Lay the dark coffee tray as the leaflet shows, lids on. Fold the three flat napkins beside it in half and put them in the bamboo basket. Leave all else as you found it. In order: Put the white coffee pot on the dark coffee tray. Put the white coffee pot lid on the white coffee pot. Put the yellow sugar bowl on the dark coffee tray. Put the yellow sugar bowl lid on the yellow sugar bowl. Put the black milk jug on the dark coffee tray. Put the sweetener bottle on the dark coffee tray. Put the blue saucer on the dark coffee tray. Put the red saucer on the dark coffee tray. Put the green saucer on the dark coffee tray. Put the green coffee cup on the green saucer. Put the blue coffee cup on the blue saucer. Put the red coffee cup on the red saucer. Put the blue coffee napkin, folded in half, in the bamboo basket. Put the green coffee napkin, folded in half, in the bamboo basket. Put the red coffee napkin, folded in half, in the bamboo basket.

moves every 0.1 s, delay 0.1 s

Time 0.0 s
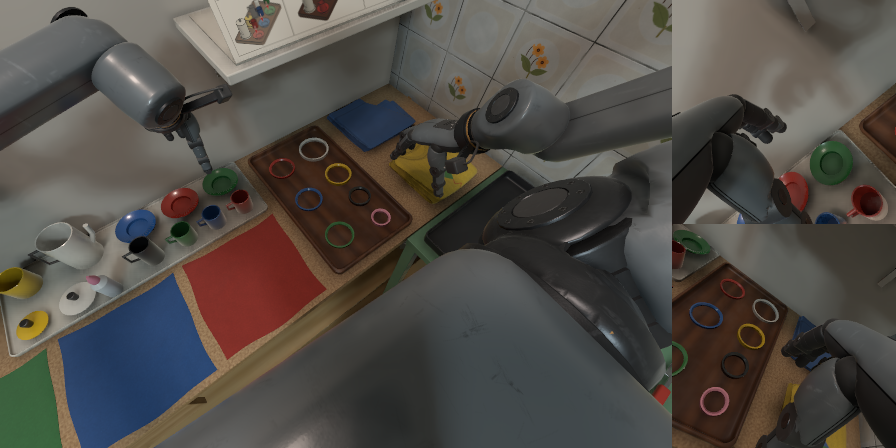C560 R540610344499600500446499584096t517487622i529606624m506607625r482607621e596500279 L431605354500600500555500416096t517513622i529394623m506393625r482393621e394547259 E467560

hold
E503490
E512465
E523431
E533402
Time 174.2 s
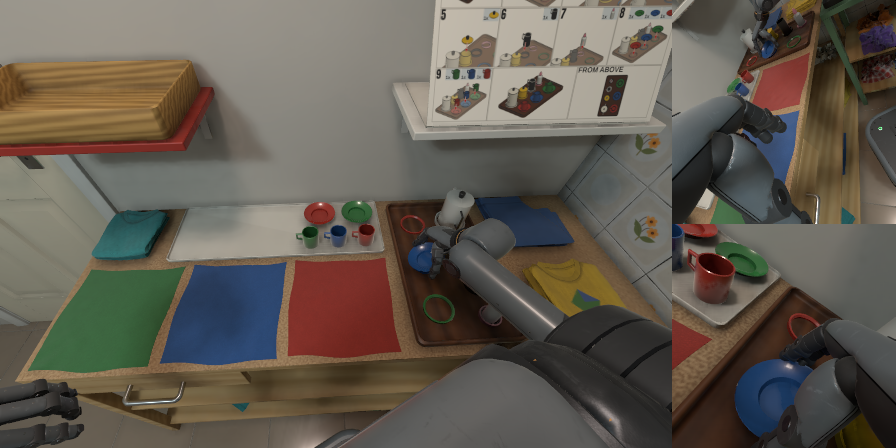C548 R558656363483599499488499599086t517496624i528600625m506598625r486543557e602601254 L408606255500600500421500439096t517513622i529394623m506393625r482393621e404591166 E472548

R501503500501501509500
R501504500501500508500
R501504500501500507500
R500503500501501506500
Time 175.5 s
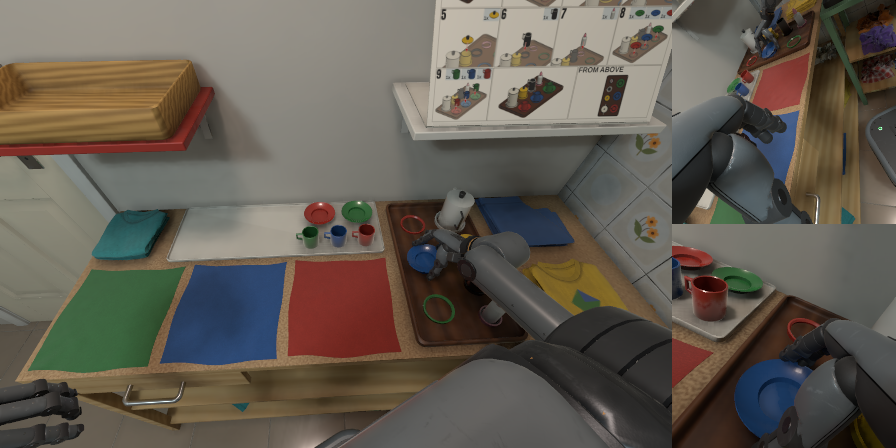C548 R558657363466594503490493599086t516496623i528600625m506597625r486543557e602600251 L408606255500600500421500439096t517513622i529394623m506393625r482393621e404591166 E472548

Rt500506501i500498501m500499500
Rt500501500i500499500
Rt500499500i500501500m500501500
Rt500499500i500502499m500502500
Rt500499500i500503499m500503500
Rt500499500i500503499m500503500
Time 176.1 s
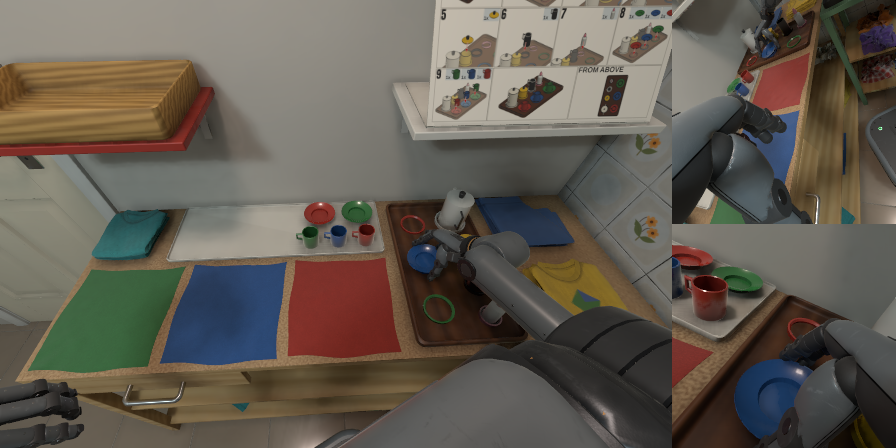C548 R558657363466594503490494599090t516494623i528600625m506599625r486543557e602600251 L408606255500600500421500439096t517513622i529394623m506393625r482393621e404591166 E472548

Rt501493499i500504499m500508500r500499502
Rt501492498i501506498m500509499r500499505
Rt501494498m500506499r500499505
Rt501499500m500501500r500499506
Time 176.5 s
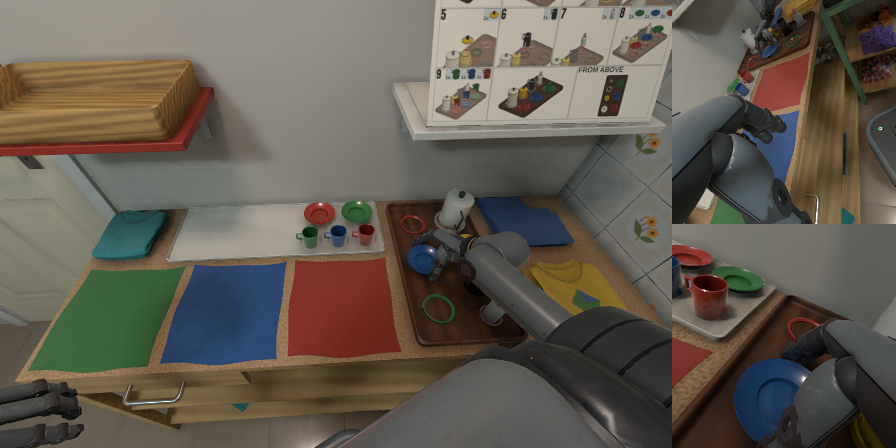C548 R558657363466594503490494599096t517486621i529605624m506607625r487542560e602600251 L408606255500600500421500439096t517513622i529394623m506393625r482393621e404591166 E472548

Rt500502501m500499500r500499505
Rt500502501r500499504
hold
Rr500500501
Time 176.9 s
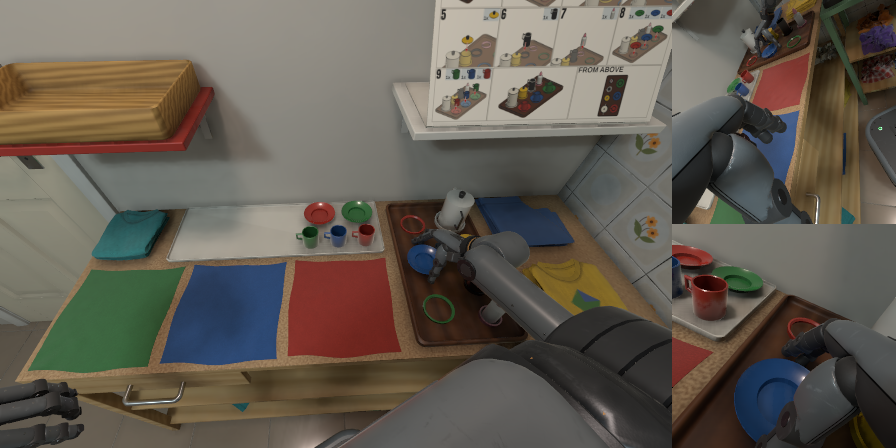C548 R558657363466594503490494599096t517487622i529606623m506607625r487540566e602600251 L408606255500600500421500439096t517513622i529394623m506393625r482393621e404591166 E472548

hold
R500498500
R500493500499499500500
R498486501
R492478503500497498500
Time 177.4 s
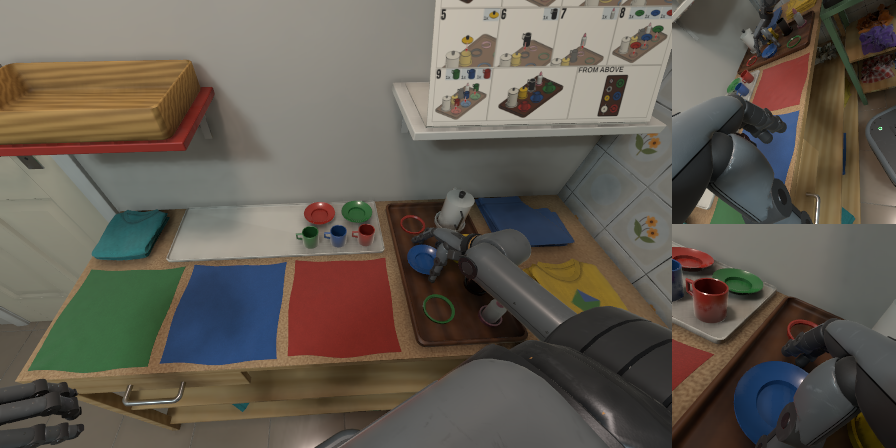C548 R558654363466594501489494599096t517487622i529606623m506607625r487540566e603599252 L408606255500600500421500439096t517513622i529394623m506393625r482393621e404591166 E472548

R484474506501495495500
R474479510502491492500
R467485512502489490500
R465488514502488489500
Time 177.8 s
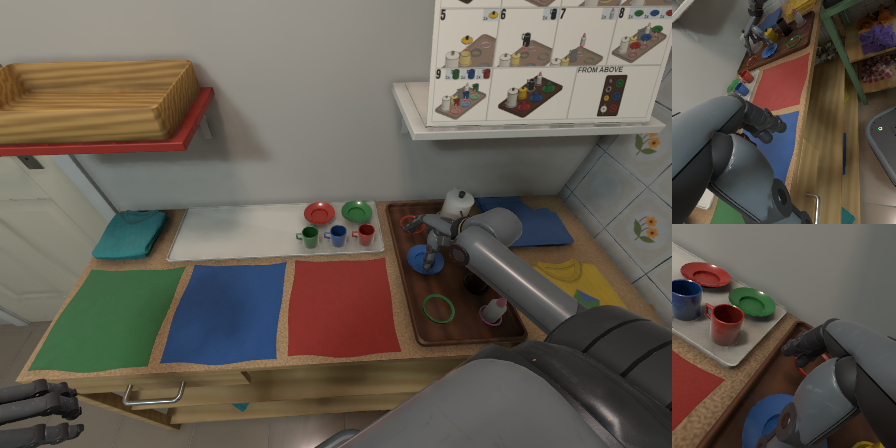C548 R550646366474597501479494598096t517487622i529606623m506607625r487540566e604598257 L408606255500600500421500439096t517513622i529394623m506393625r482393621e404591166 E472548

R465489514502488489500
R464491515502487491500
R463493516503486492500
R463496518503485494500
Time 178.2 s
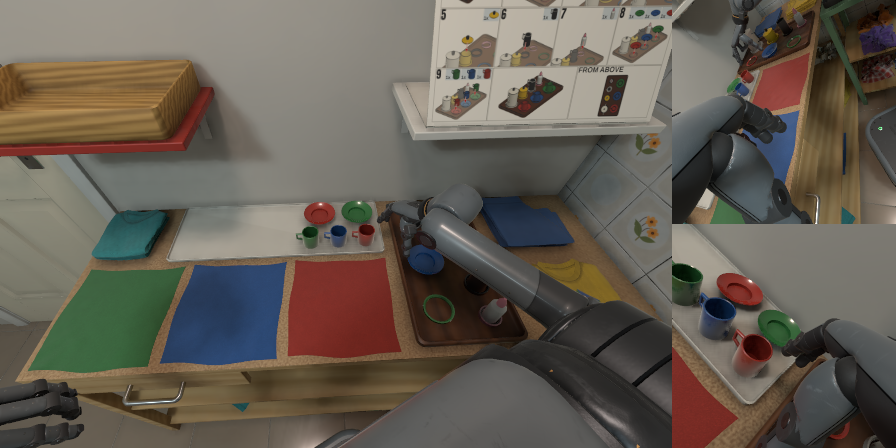C548 R535642372489599500461495592096t517487622i529606623m506607625r487540566e603599273 L408606255500600500421499439096t517513622i529394623m506393625r482393621e404591166 E472548

R464498519502485496500
R464499520502484497500
R464500520502484497500
R464500520502484498500
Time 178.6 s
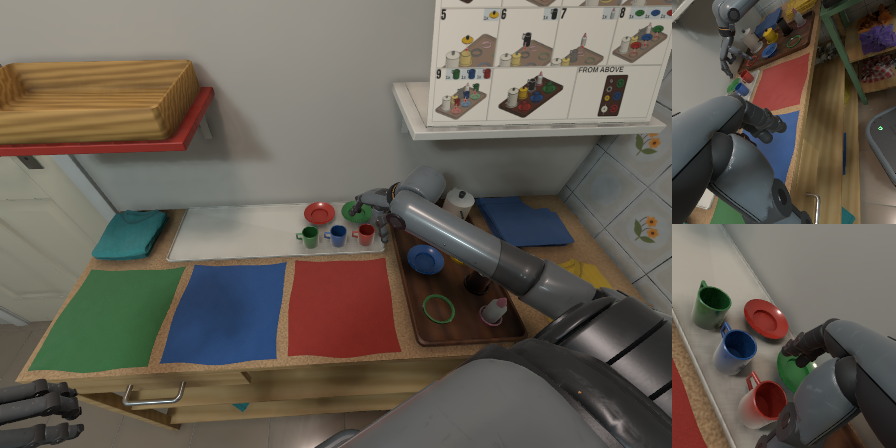C548 R518641381497600502438496578096t517487622i529606623m506607625r487540566e594598294 L408606255500600500421499439096t517513622i529394623m506393625r482393621e404591166 E472548

R464500520502484498500
R464500520502484498500
R465501520502485497500
R466503521501485498500
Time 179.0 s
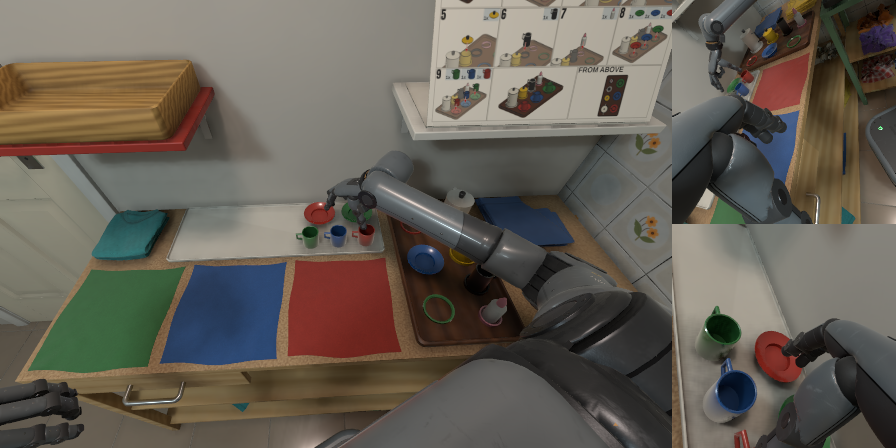C548 R505641389500600504423498563096t517487622i529606623m506607625r487540566e586597305 L408606255500600500421499439096t517513622i529394623m506393625r482393621e404591166 E472548

R467505522501484498500
R470509523501484499500
R475513523500486500500
R481515520500489500500
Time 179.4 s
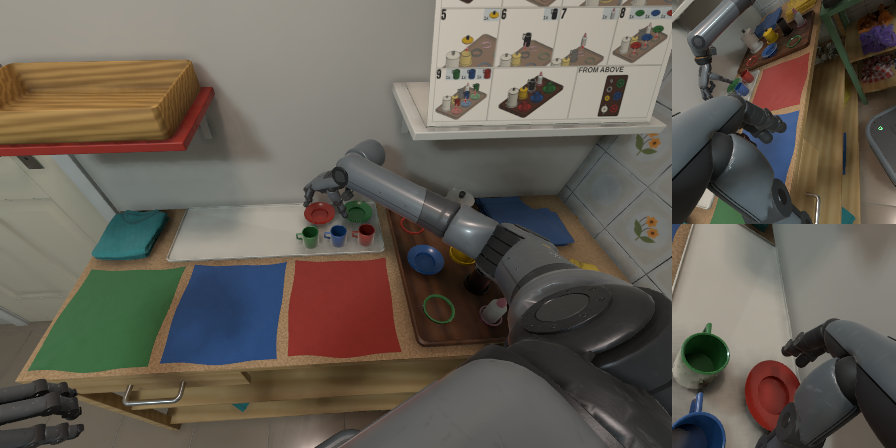C548 R490645400502600505409500542096t517487622i529606623m506607625r487540566e567594319 L408606255500600500421499439096t517513622i529394623m506393625r482393621e404591166 E472548

R487514515501492500500
R494512509
R499509505
R501505502
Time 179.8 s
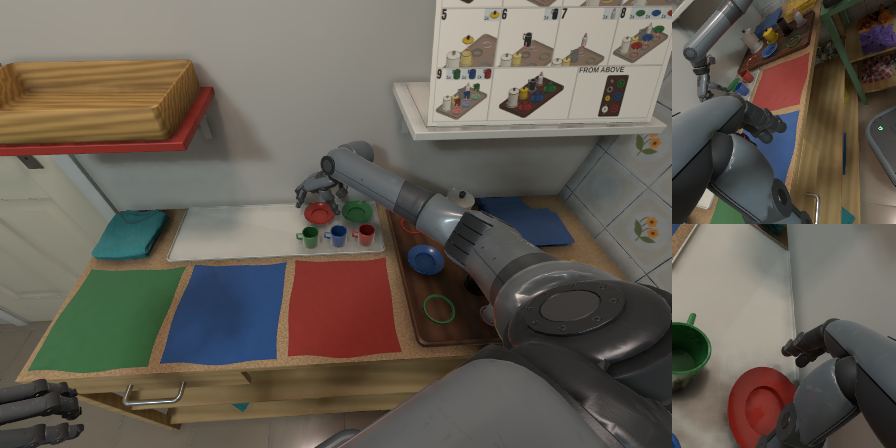C548 R486650405502600505406500535096t517487622i529606623m506607625r487540566e558593323 L408606255500600500421500439096t517513622i529394623m506393625r482393621e404591166 E472548

hold
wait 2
R500500500
R501502500
R501503501
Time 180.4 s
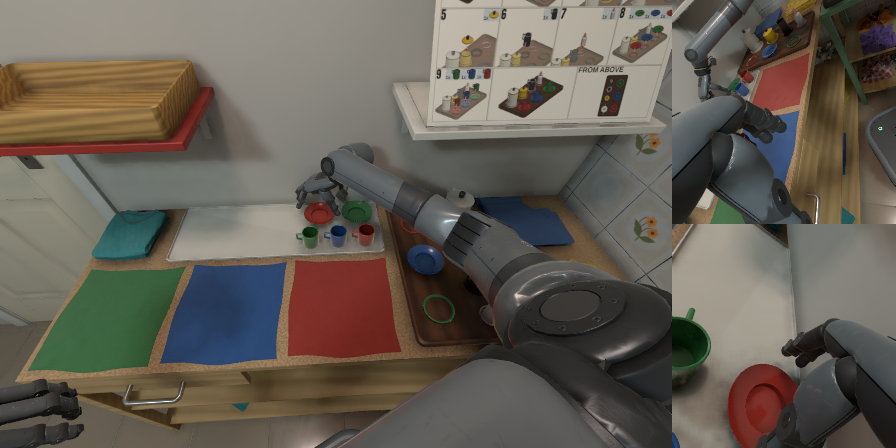C548 R487651405502600506406500535096t517487622i529606623m506607625r487540566e558593323 L408606255500600500421500439096t517513622i529394623m506393625r482393621e404591166 E472548

R501505501501501500500
R500505501
R501506501
R501505501
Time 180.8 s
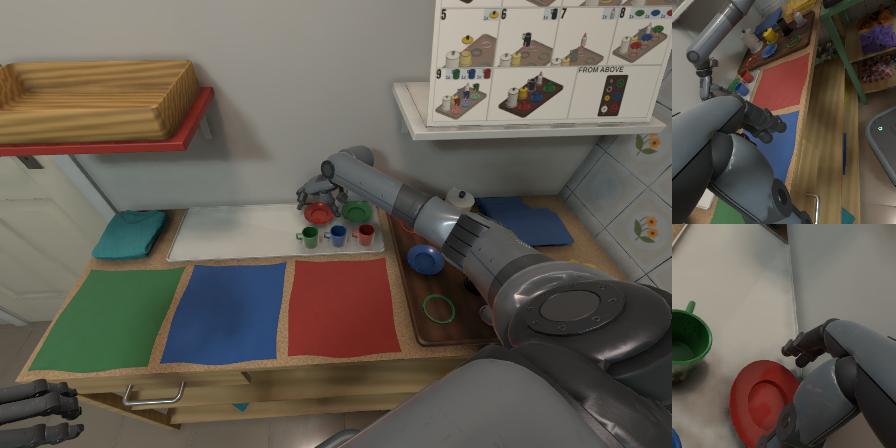C548 R487653406502600507407500536096t517487622i529606623m506607625r487540566e558593322 L408606255500600500421500439096t517513622i529394623m506393625r482393621e404591166 E472548

R500506500500501501500
R500506500
R500505500500500500500
R500504500
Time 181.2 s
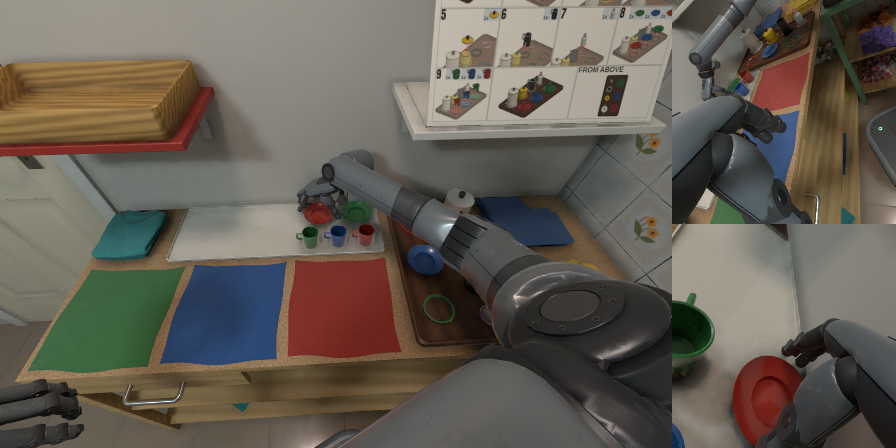C548 R487655406501600507407499537096t517487622i529606623m506607625r487540566e557594322 L408606255500600500421500439096t517513622i529394623m506393625r482393621e404591166 E472548

R500503500
R500502500
hold
hold
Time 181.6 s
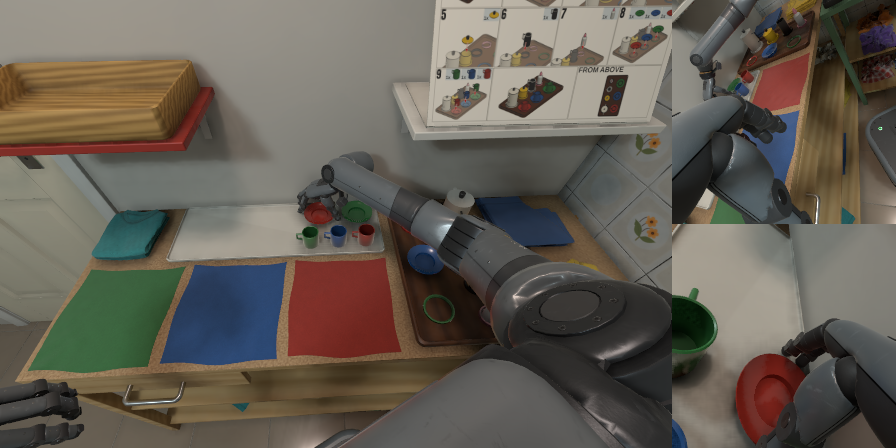C548 R487657406502600507407499536096t517487622i529606623m506607625r487540566e556594322 L408606255500600500421500439096t517513622i529394623m506393625r482393621e404591166 E472548

hold
Rt500505502i499495502m500494500
Rt500511501i499489501m500489500
Rt500511501i499489501m500488500
Rt500506501i499493500m500494500
Rt500506502i500501501m500501500
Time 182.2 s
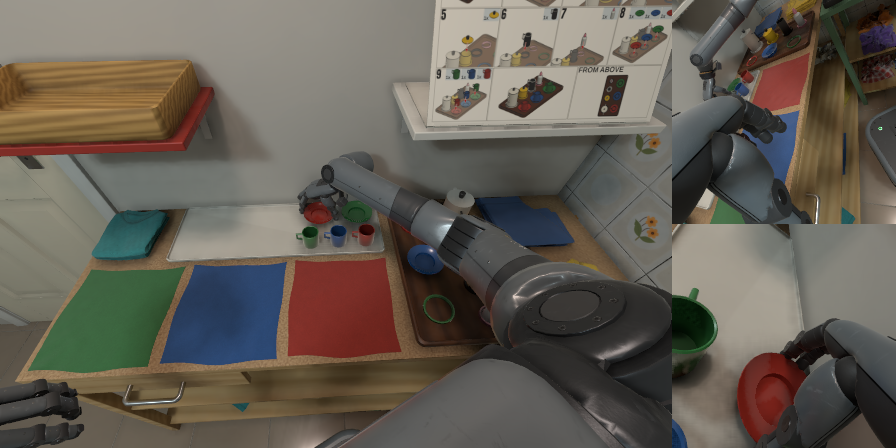C548 R487657406502600507407499536090t517493623i528599624m506599624r487540566e556594322 L408606255500600500421500439096t517513622i529394623m506393625r482393621e404591166 E472548

Rt500510503i500499502m500501501r500500497
Rt500514503i500496502m500499501
Rt501511502i500493502m500496500r500500497
Ri499492502m500495500r500500497
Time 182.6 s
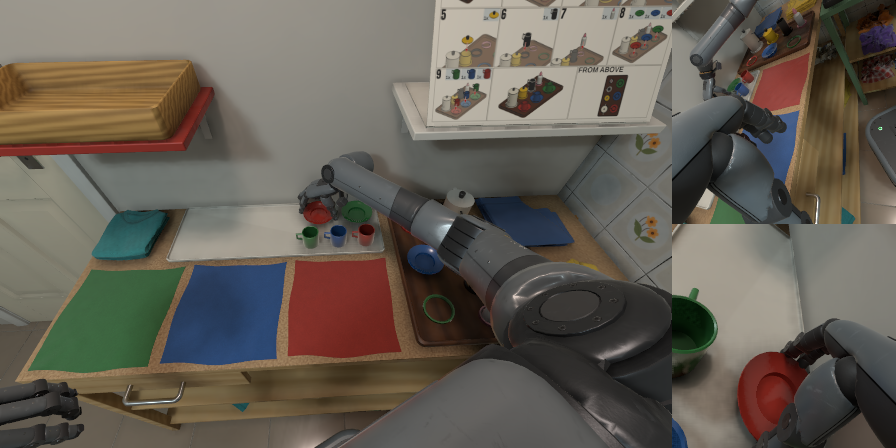C548 R487657406502600507407499536090t516495624i529602625m506600625r487540564e556594322 L408606255500600500421500439096t517513622i529394623m506393625r482393621e404591166 E472548

Rr500500497
Rr500500497
hold
Rr500501497
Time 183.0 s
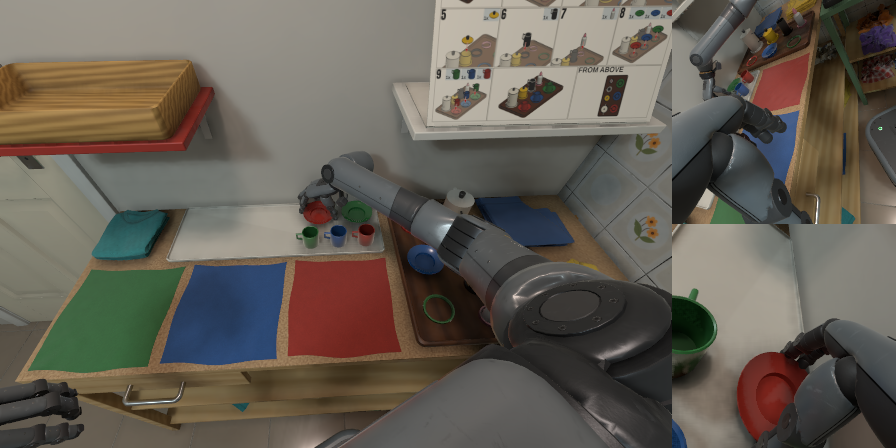C548 R487657406502600507407499536089t517495624i529601625m506599625r487541560e556594322 L408606255500600500421500439096t517513622i529394623m506393625r482393621e404591166 E472548

R500497499
R500492498
R502485497500501500500r500501498
R506477495499504500500
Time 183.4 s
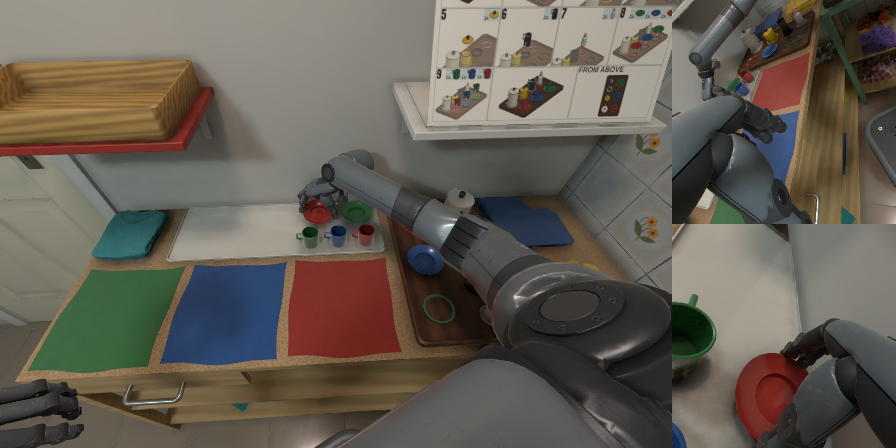C548 R487654405502600507407499537089t517495624i529601625m506599625r487541558e557594322 L408606255500600500421500439096t517513622i529394623m506393625r482393621e404591166 E472548

R511473493497508499500
R517475493495512499500
R521482494496514499500
R523490496497515499500
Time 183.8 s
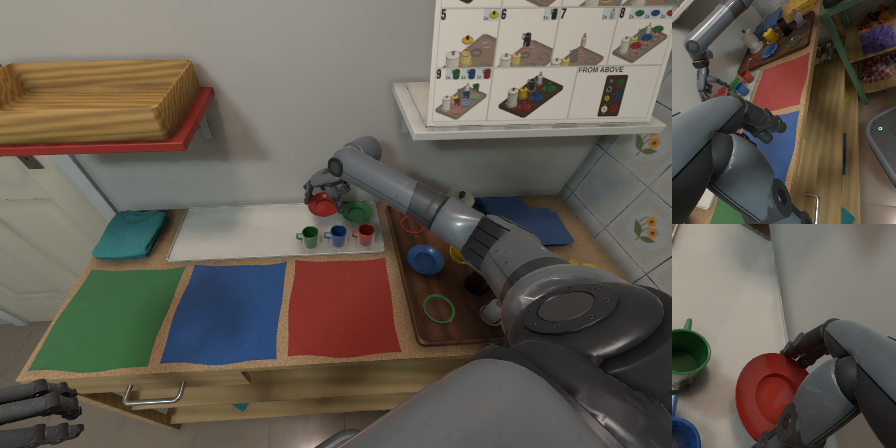C548 R493644402503600502413502549089t517495624i529601625m506599625r486542556e565593320 L408606255500600500421500439096t517513622i529394623m506393625r482393621e404591166 E472548

R523496498498516499500
R522499500499516499500
R522500500500516500500
R522501500500516500500
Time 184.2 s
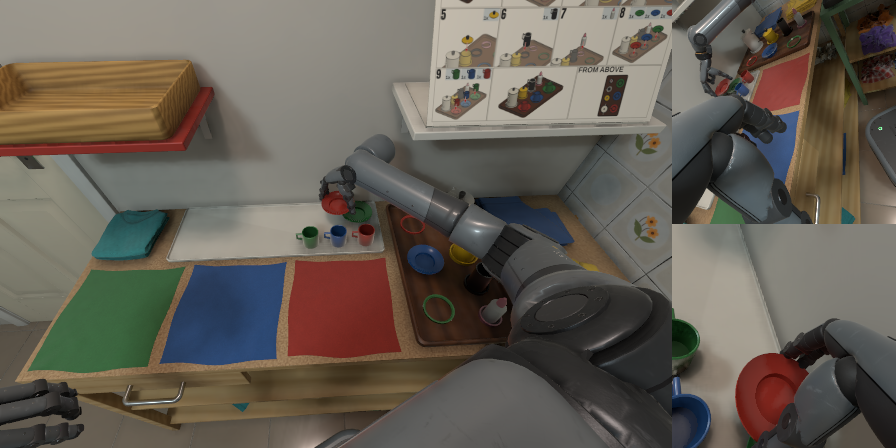C548 R502642402504600499427504568089t517495624i529601625m506599625r486542556e573594316 L408606255500600500421500439096t517513622i529394623m506393625r482393621e404591166 E472548

R523502500500516500500
R523501500500516499500
R522502499500517499500
R522501500500517500500
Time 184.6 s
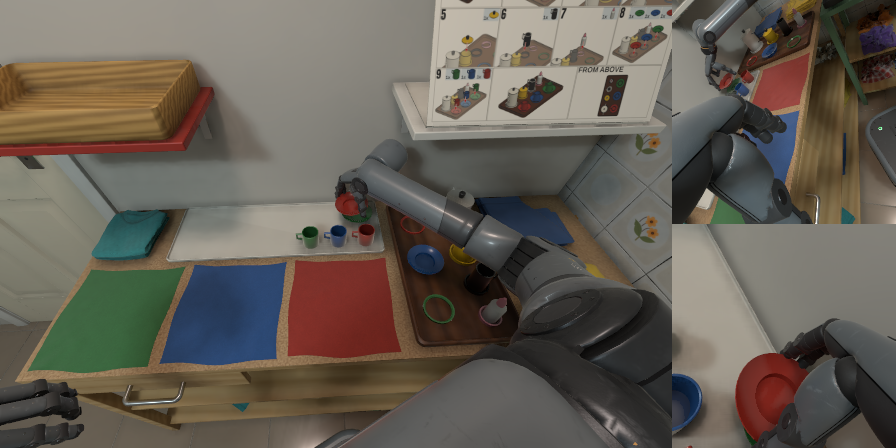C548 R512643401503600498446503584089t517495624i529601625m506599625r486542556e579596311 L408606255500600500421500439096t517513622i529394623m506393625r482393621e404591166 E472548

R522502499500516500500
R524501500500516499500
R527502498500515499500
R531502498500515500500
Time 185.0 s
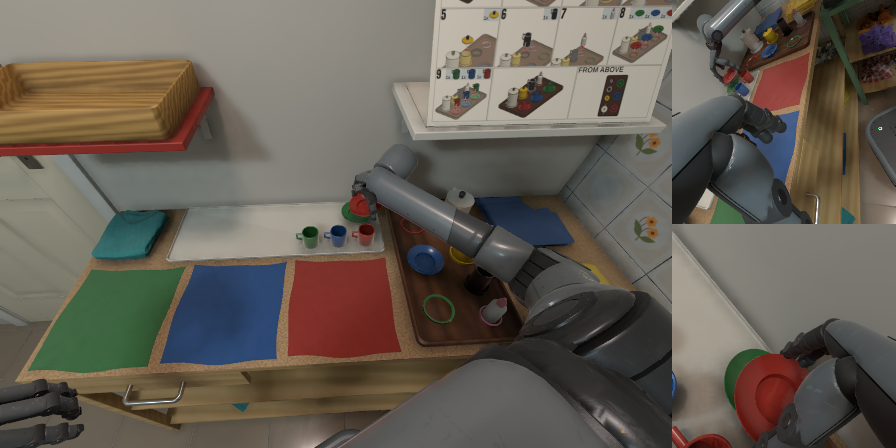C548 R522643401502600498468503595088t517495624i529601625m506598625r486542556e582598307 L408606255500600500421500439096t517513622i529394623m506393625r482393621e404591166 E472548

R534502496500513500500
R534502495500510499500
R534502494500507499500
R534502493500504500500
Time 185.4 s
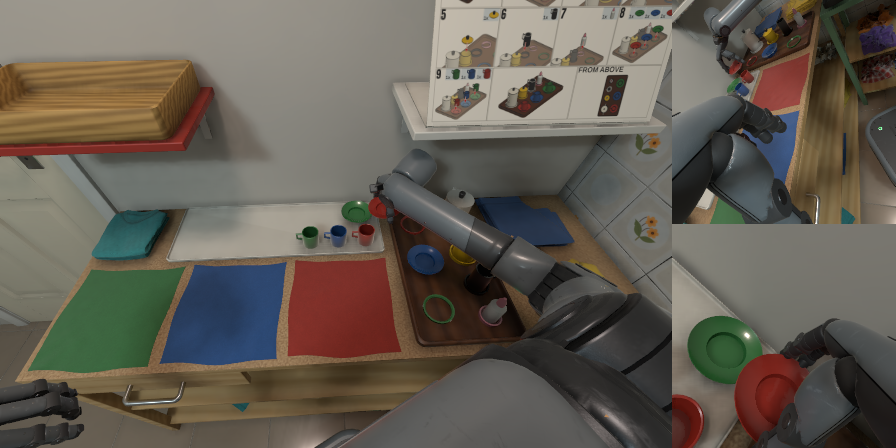C548 R536644400502600497485503599088t517495624i529601625m506598625r486542556e588598301 L408606255500600500421500439096t517513622i529394623m506393625r482393621e404591166 E472548

R533502493501503500500e519492485
R532502493501503499500
R529503494500503499500
R523505495500502500500
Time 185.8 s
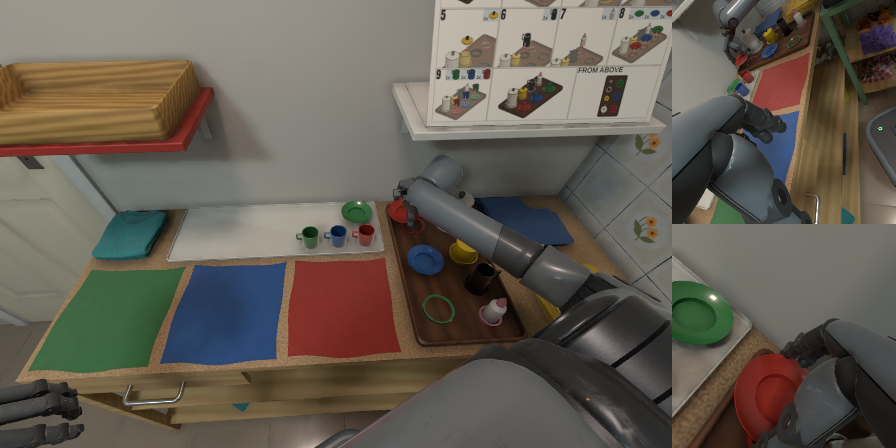C548 R550646397502600498490502599088t517495624i529601625m506598625r486542556e596596294 L408606255500600500421500439096t517513622i529394623m506393625r482393621e404591166 E472548

R516506498500501500500
R510508499
R505506500
hold
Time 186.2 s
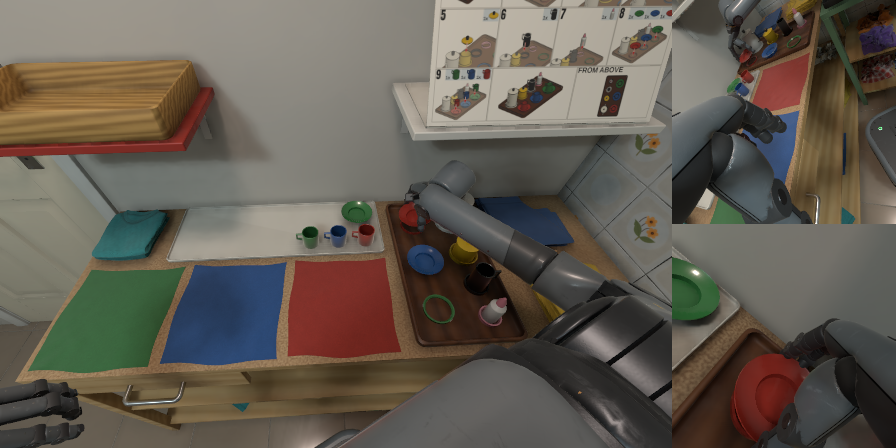C548 R557648396502600498491502600088t517495624i529601625m506598625r486542556e598595291 L408606255500600500421500439096t517513622i529394623m506393625r482393621e404591166 E472548

hold
hold
R500500500500500501500
R500502500500500502500
R501504500500501503500
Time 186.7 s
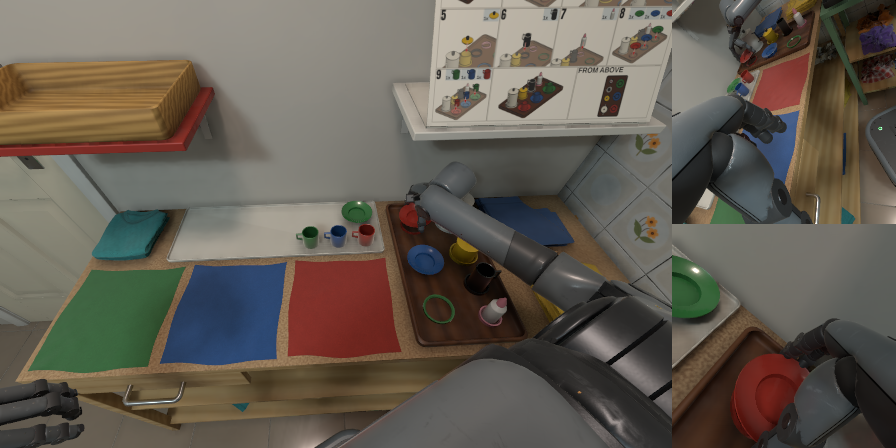C548 R557649396501600498491502600088t517495624i529601625m506598625r486542556e598595291 L408606255500600500421500439096t517513622i529394623m506393625r482393621e404591166 E472548

R500504500499501505500
R500504500499500506500
R500505500500500506500t502510502i499492502r500501500
R501506501500500506500
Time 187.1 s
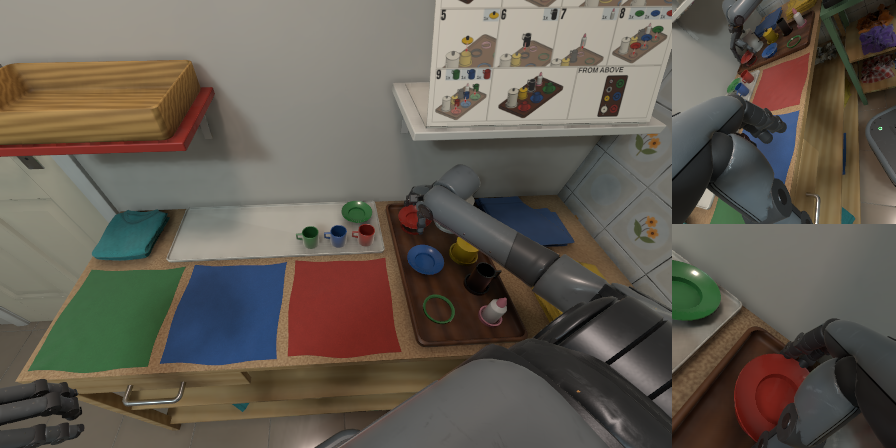C548 R557651396494600497492503600088t517495624i529601625m506598625r486542556e598596290 L408606255500600500421500439096t517513622i529394623m506393625r482393621e404591166 E472548

R501506501499500505500
R500505500500500504500
R499505499500500503500
R500506499
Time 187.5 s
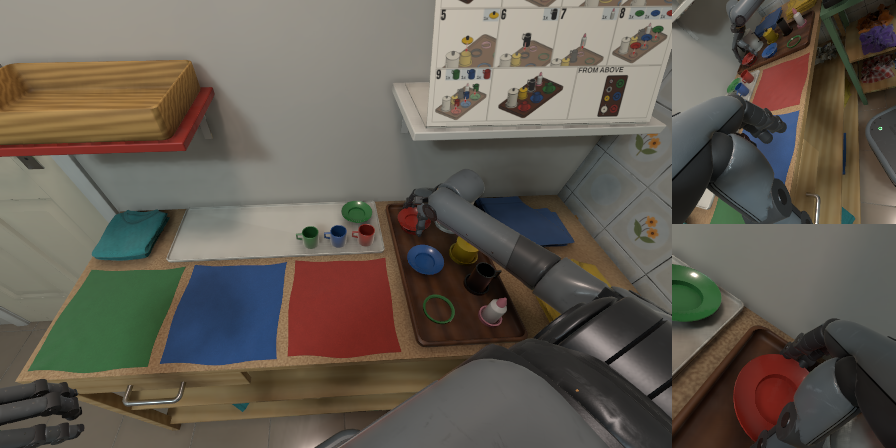C548 R557654396487599496492502600088t518494624i529601625m506598625r486543556e598597289 L408606255500600500421499439096t517513622i529394623m506393625r482393621e404591166 E472548

R500505500
R500505500
R500504500
R500503500500500501500
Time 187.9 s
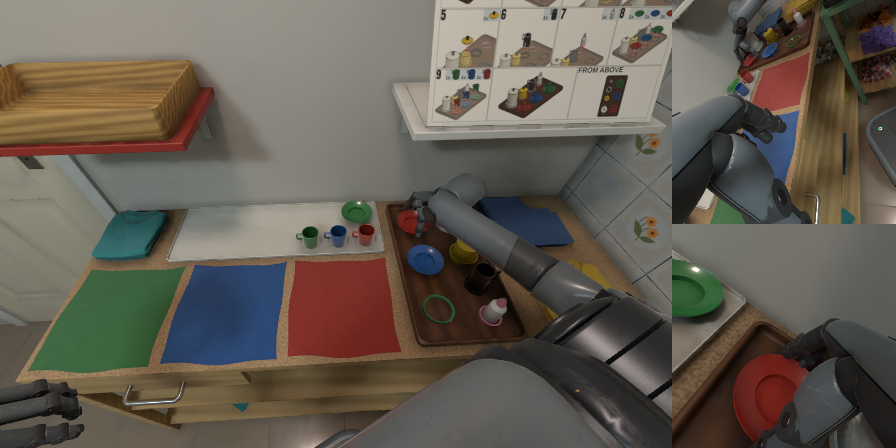C548 R557656396486599496491503600088t518494624i529601625m506598625r486543556e597598289 L408606255500600500421499439096t517513622i529394623m506393625r482393621e404591166 E472548

R500502500t500510501m500498500
hold
hold
Rt500506501i500496501m500499500
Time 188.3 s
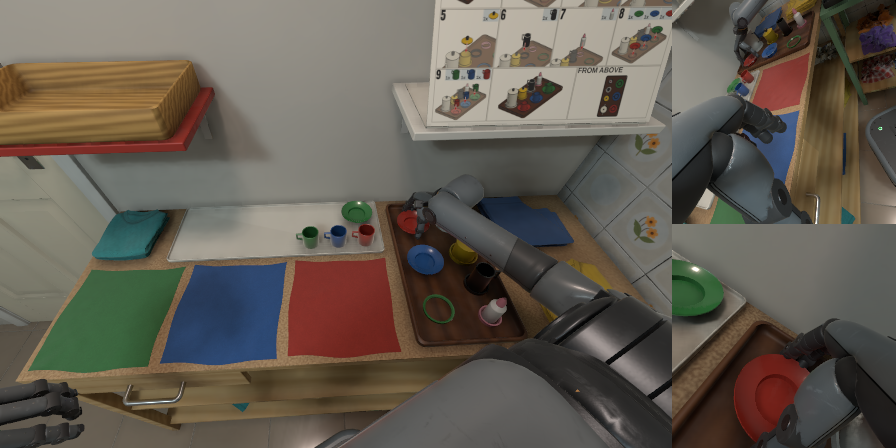C548 R557656396485599497491502600088t517494624i529601625m506597625r486543556e597598289 L408606255500600500421500439096t517513622i529394623m506393625r482393621e404591166 E472548

Rt500500501i500499500m500499500
Rt501499500i500501500m500501500
Rt501499500i500502499m500502500
Rt501499500i500502499m500503500
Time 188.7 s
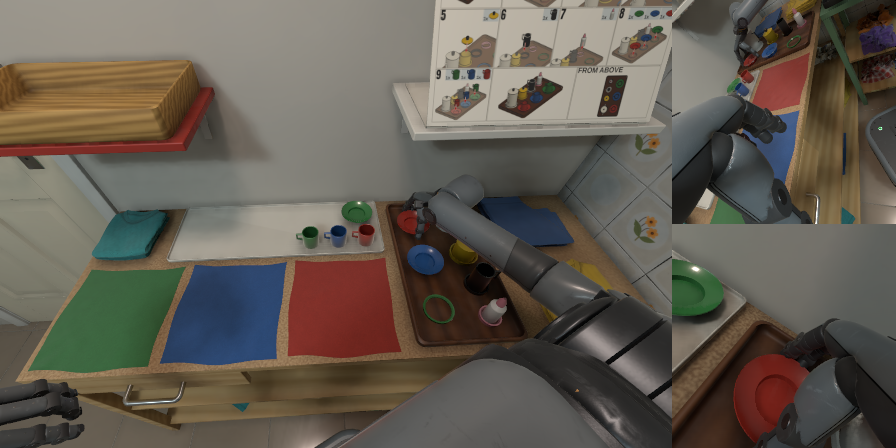C548 R557656396485599497491502600091t517492623i529602625m506598624r486543556e597598289 L408606255500600500421500439096t517513622i529394623m506393625r482393621e404591166 E472548

Rt500498499i500502499m500504500
Rt500495498i500503499m500510500r500499503
Rt499496499m500512500r500499505
Ri500502500m500511500r500499505
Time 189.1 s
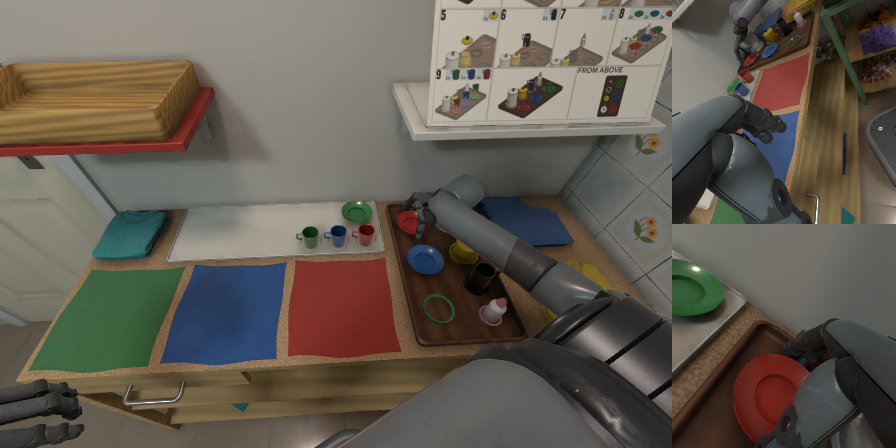C548 R557656396486599497491502600096t518489622i529605624m506603625r486543558e597598289 L408606255500600500421500439096t517513622i529394623m506393625r482393621e404591166 E472548

Rm500507500r500499505
Rr500499505
Rm500501500r500499504
Rr500499503
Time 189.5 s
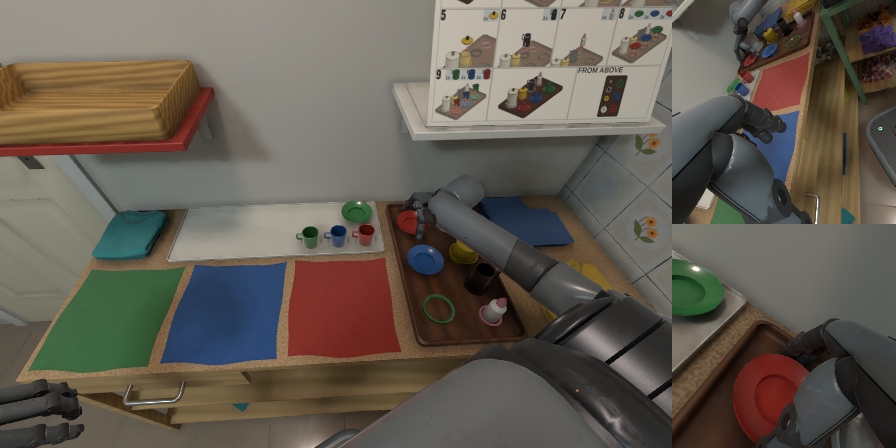C548 R557656396486599497491502600096t517487622i529606623m506611625r487541564e597598289 L408606255500600500421500439096t517513622i529394623m506393625r482393621e404591166 E472548

Rm500499500
Rm500498500
Rm500497500
Rm500496500
R500498500m500496500
R500493500m500496500
R498485501500499499500
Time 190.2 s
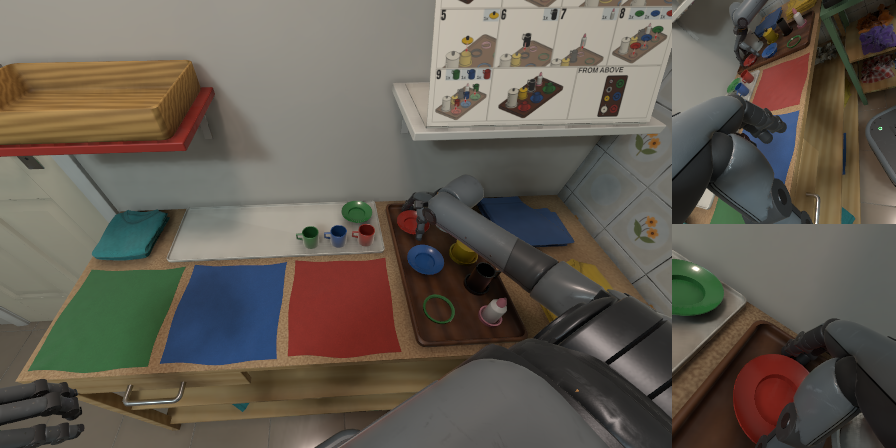C548 R557656396486599496491503600096t517487622i529606623m506608624r487540566e598598289 L408606255500600500421500439096t517513622i529394623m506393625r482393621e404591166 E472548

R493478501501498498500
R485479503501496496500m500500501
R474487504502494494500
R467495505503492492500
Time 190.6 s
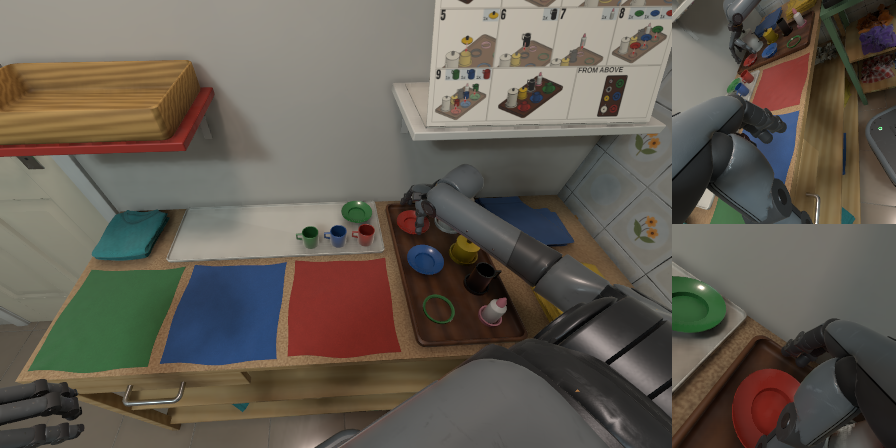C548 R554649397489599497488502599096t517487622i529606623m506607624r487540566e598596290 L408606255500600500421500439096t517513622i529394623m506393625r482393621e404591166 E472548

R464498505503491492500
R465498506503489492500
R469499505503487494500
R474500505503485496500
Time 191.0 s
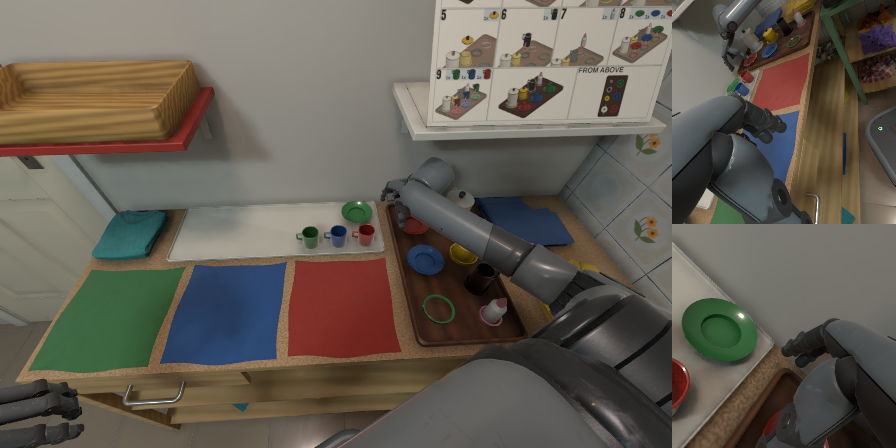C548 R538647399503600501473499596096t517487622i529606623m506607625r487540566e591597299 L408606255500600500421499439096t517513622i529394623m506393625r482393621e404591166 E472548

R478502505502484498500
R481502505501484499500
R482501504501484499500
R484501504501484499500
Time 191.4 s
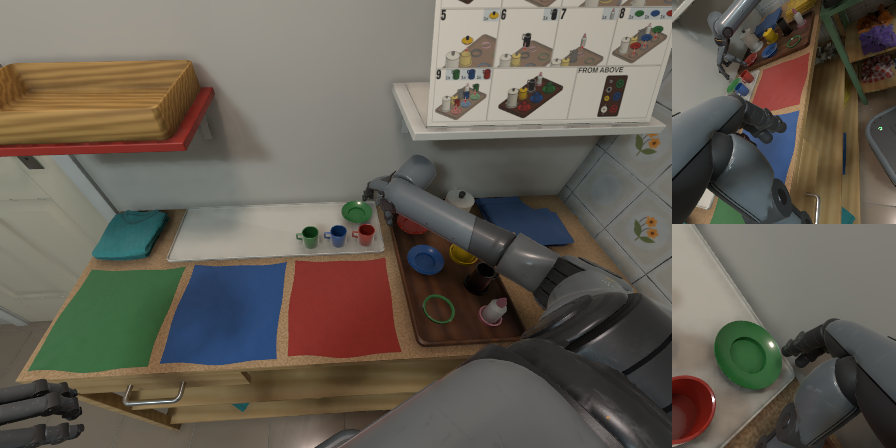C548 R529648401505600504454499589096t517487622i529606623m506607625r487540566e589596303 L408606255500600500421499439096t517513622i529394623m506393625r482393621e404591166 E472548

R484502504501484500500
R484502504501484500500
R484501505501484499500
R485502505500484499500
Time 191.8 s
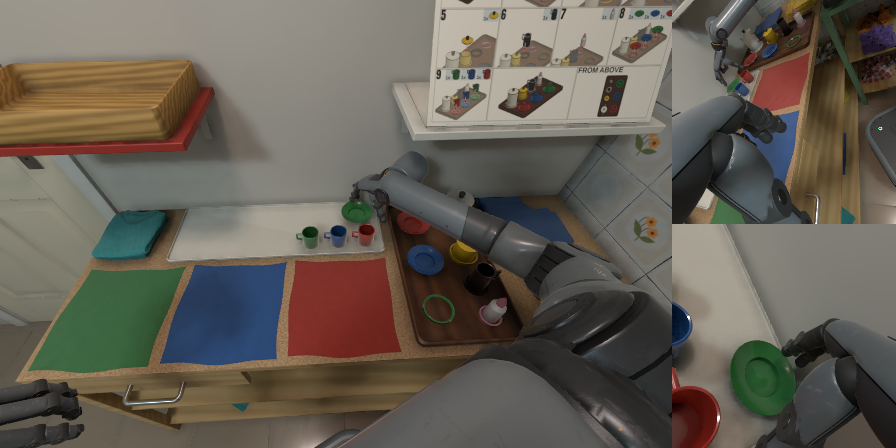C548 R521649403506600508431498573096t517487622i529606623m506607625r487540566e585593309 L408606255500600500421500439096t517513622i529394623m506393625r482393621e404591166 E472548

R486503505500484500500
R489503505500486501500
R494504505500488500500
R496503504500491500500
